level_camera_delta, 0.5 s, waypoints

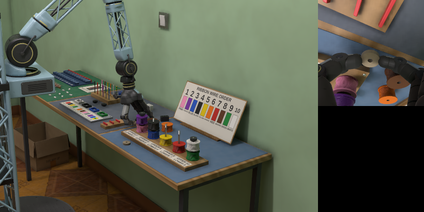R -113 797 2192, 14 99 -7, 55 -2 83, 28, tips 0 -28 158, 30 112 167, 0 23 160, -30 108 170. Base. Camera 821, 0 31 95, 100 -1 0

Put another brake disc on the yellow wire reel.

R535383444499501501485t500505498i500495503m500493497r500491505 B500500499
